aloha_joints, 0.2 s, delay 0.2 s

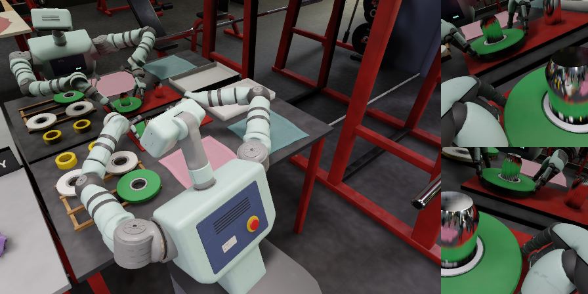R joints 114 83 -92 101 -116 46 -110, 687 -234 32, 13 48 -87, 96 -27 0, 48, tips 6 1 105, 9 85 104, 5 38 54. L joints 104 24 -53 60 84 -68 74, 720 -105 31, -9 -48 -87, -98 18 0, 55, tips 4 5 103, 9 -86 103, 5 -38 53. Torso joints 74. Base. Camera -336 383 840, 57 -53 -63, -69 -72 -1
[1.816, 0.425, -0.930, 1.050, 1.458, -1.190, 1.289, 0.68, 0.004, 0.005, 0.103, 0.009, -0.086, 0.103, 0.005, -0.038, 0.053, 1.994, 1.444, -1.603, 1.762, -2.020, 0.799, -1.925, 0.59, 0.006, 0.001, 0.105, 0.009, 0.085, 0.104, 0.005, 0.038, 0.054, 0.074, 0.000, 0.000, 0.000]

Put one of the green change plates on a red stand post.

[1.813, 0.412, -0.928, 1.048, 1.461, -1.175, 1.271, 0.49, 0.012, -0.010, 0.106, 0.013, -0.064, 0.106, 0.005, -0.038, 0.053, 1.986, 1.431, -1.601, 1.762, -2.019, 0.782, -1.924, 0.40, 0.012, 0.011, 0.106, 0.013, 0.067, 0.107, 0.005, 0.038, 0.054, 0.074, 0.000, 0.000, -0.001]
